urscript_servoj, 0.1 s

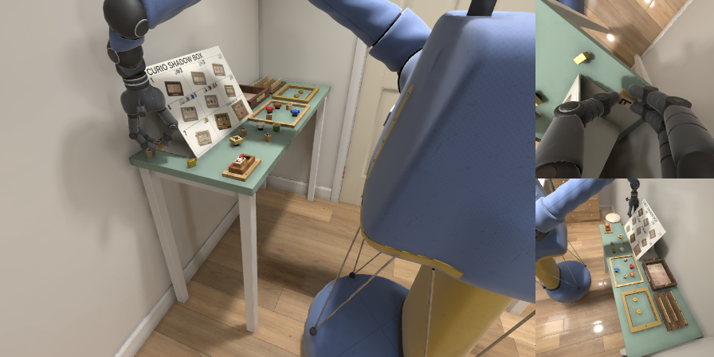R joints 124 1 -123 88 -70 32 138, 784 83 871, 3 -17 -99, 83 55 -7, 15, tips 0 -20 175, 15 15 176, -15 20 178. Torso joints 472. Base. Camera 204 686 1258, 29 -78 -56, -93 -36 1
servoj([2.1574, 0.0088, -2.1404, 1.5412, -1.2203, 0.5551, 2.4082])
rq_move(231)
set_thumb([0.000, -0.020, 0.175])
set_index([0.015, 0.015, 0.176])
set_middle([-0.015, 0.020, 0.178])
set_torso([0.472])
set_base([0.000, 0.000, 0.0000])

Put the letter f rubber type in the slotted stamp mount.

servoj([2.1784, -0.0195, -2.1335, 1.5081, -1.2343, 0.5934, 2.3976])
rq_move(255)
set_thumb([0.000, -0.015, 0.173])
set_middle([-0.015, 0.012, 0.175])
set_torso([0.471])
set_base([0.000, 0.000, 0.0001])
